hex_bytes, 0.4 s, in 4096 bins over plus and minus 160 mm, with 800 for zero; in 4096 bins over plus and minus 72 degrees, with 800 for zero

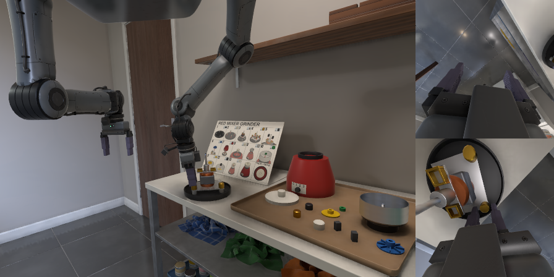R -72 295 918, 12 99 7, 0 7 -100, 29. L -367 176 958, 0 100 0, 98 0 -20, 94. Base. Camera 365, -1 14 99, 100 5 0

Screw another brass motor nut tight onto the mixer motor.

7F880289B80280E7FED0E800800800800800800000800800800
